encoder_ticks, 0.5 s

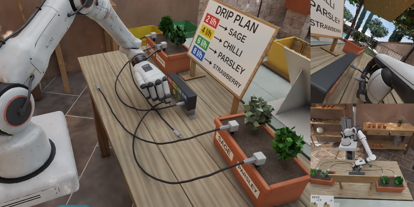R joints -44 55 83 -79 105 124, 577 214 37, 18 -36 -91, 1 -93 37, 0, tips 24 51 154, 26 79 156, 9 64 89, -15 60 79, -31 59 72. Torso joints 518. Base. Camera 210 -583 683, 30 75 -59, 93 -38 0
1551,2672,2987,1147,3245,3457,0,24,51,154,26,79,156,9,64,89,-15,60,79,-31,59,72,518,0,0,2048

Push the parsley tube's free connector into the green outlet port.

1561,2693,2945,1126,3271,3487,0,25,62,150,28,69,151,9,64,89,-14,60,79,-31,59,72,518,0,0,2048
